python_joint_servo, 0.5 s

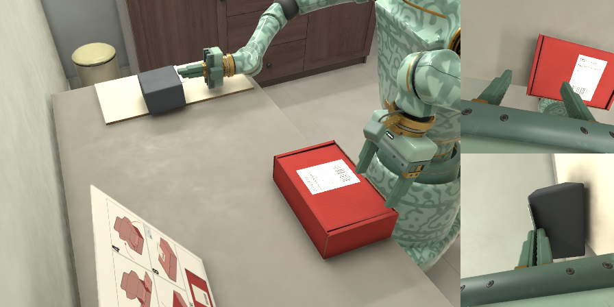R joints 81 36 -87 89 -20 -57 33, 757 -163 89, 99 14 3, 3 1 -100, 3. L joints 146 86 -111 112 -127 118 -6, 474 456 173, 21 3 -98, 14 -99 0, 80. Torso joints 173. Base. Camera 817 917 703, -13 -74 -66, -98 20 -3
right.servo_j([1.412, 0.635, -1.511, 1.560, -0.341, -0.988, 0.581])
right.gripper.move(0.003)
left.servo_j([2.554, 1.493, -1.940, 1.954, -2.216, 2.054, -0.096])
left.gripper.move(0.080)
torso.move(0.173)
base.move(0.000, 0.000, 0.000)

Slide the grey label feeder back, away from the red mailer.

right.servo_j([1.445, 0.665, -1.515, 1.419, -0.498, -0.827, 0.696])
right.gripper.move(0.000)
left.servo_j([2.557, 1.497, -1.938, 1.957, -2.218, 2.059, -0.099])
